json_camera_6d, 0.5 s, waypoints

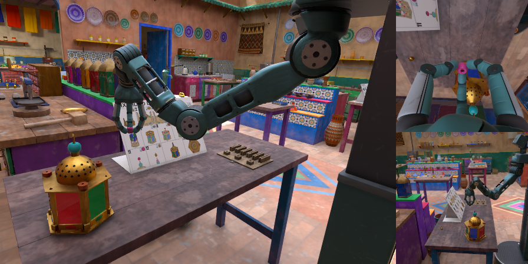R -233 -12 807, -6 96 29, 27 30 -92, 20, tips 0 -17 152, 16 9 152, -16 9 153. Base. Camera 466, 6 -96 -29
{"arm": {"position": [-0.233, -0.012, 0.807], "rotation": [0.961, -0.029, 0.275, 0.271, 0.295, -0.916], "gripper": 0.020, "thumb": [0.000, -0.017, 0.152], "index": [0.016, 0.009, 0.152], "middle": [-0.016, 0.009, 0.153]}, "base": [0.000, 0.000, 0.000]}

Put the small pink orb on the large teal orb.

{"arm": {"position": [-0.327, -0.038, 0.641], "rotation": [0.885, -0.079, 0.459, 0.462, 0.276, -0.843], "gripper": 0.005, "thumb": [0.000, -0.012, 0.150], "index": [0.007, 0.004, 0.148], "middle": [-0.007, 0.004, 0.149]}, "base": [0.000, 0.000, 0.000]}
